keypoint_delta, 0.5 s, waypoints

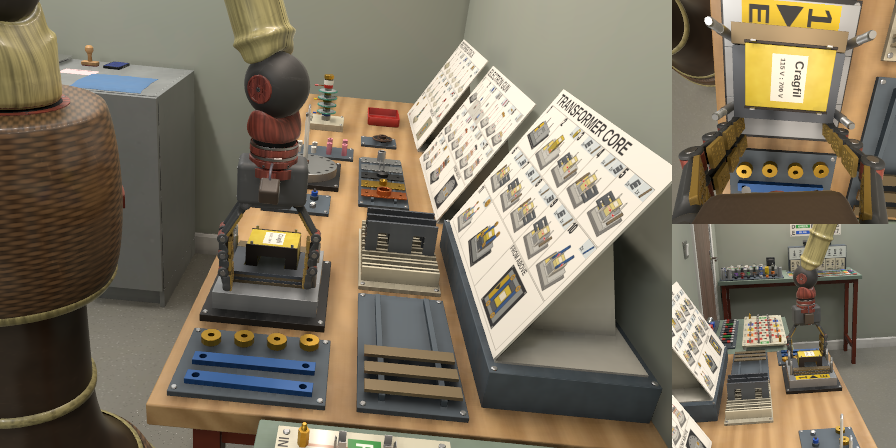R -60 443 783, 0 100 0, 100 0 8, 100. Base. Camera 498, 4 41 91, 100 -9 0

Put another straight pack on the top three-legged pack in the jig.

R513451484540501518460500482 B500500500
